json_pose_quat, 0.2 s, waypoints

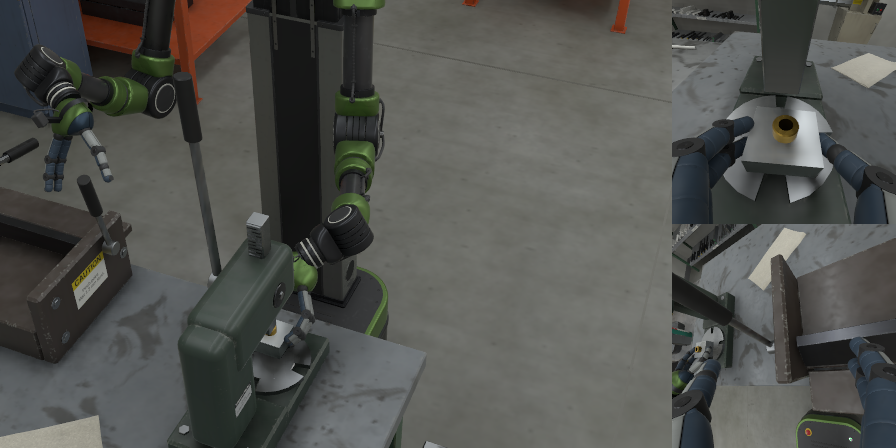R 608 -142 252, 54 35 -76, 1 -91 -41, 126, tips 0 -75 146, 12 74 147, -12 74 147. L 687 294 87, 87 -1 -50, -1 -100 0, 60, tips 0 39 145, 12 -38 147, -12 -38 147. Camera 1718 857 1320, -71 -30 -64, -39 92 -1
{"right": {"position": [0.608, -0.142, 0.252], "rotation": [0.203, -0.937, 0.054, -0.279], "gripper": 0.126, "thumb": [0.000, -0.075, 0.146], "index": [0.012, 0.074, 0.147], "middle": [-0.012, 0.074, 0.147]}, "left": {"position": [0.687, 0.294, 0.087], "rotation": [0.001, 0.866, -0.003, 0.500], "gripper": 0.060, "thumb": [0.000, 0.039, 0.145], "index": [0.012, -0.038, 0.147], "middle": [-0.012, -0.038, 0.147]}}

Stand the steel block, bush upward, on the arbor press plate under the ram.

{"right": {"position": [0.607, -0.143, 0.252], "rotation": [0.204, -0.937, 0.054, -0.279]}, "left": {"position": [0.690, 0.299, 0.088], "rotation": [-0.001, 0.866, 0.001, 0.500], "gripper": 0.045, "thumb": [0.000, 0.013, 0.139], "index": [0.012, -0.016, 0.143], "middle": [-0.012, -0.017, 0.143]}}
